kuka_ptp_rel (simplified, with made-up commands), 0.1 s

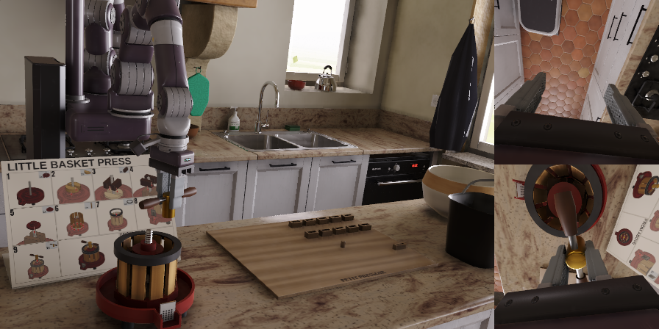R joints 94 29 26 94 0 31 -116, 32 -584 236, 0 0 -100, -38 93 0, 30. L joints 60 -9 30 120 0 40 -60, 187 414 355, 0 0 -100, 0 100 0, 94. Torso joints 998. Base. Camera -373 -1592 623, 49 83 -26, 87 -49 10

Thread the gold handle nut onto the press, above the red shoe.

R: PTP_REL {A1 0.09, A2 -0.01, A3 0.00, A4 0.01, A5 0.05, A6 0.00, A7 -0.14}
R: GRIP(0.0)
L: PTP_REL {A1 0.14, A2 -0.05, A3 0.00, A4 0.05, A5 0.04, A6 -0.01, A7 -0.17}
